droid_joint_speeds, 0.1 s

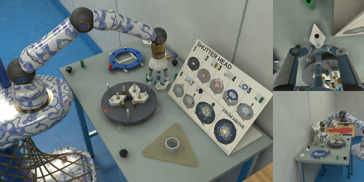R joints 2 51 -2 69 2 60 109, 645 -34 60, 1 0 -100, -39 -92 0, 20, tips 0 -19 147, 15 9 146, -16 9 146. Torso joints 534. Base. Camera 278 -1025 994, 18 70 -69, 96 -29 -4

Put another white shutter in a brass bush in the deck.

[0.00, 0.08, -0.01, 0.07, 0.01, -0.15, -0.01, 0.86, 0.000, 0.016, 0.004, 0.000, 0.000, 0.000, 0.011, -0.006, 0.004, 0.000, 0.000, 0.000, 0.00]
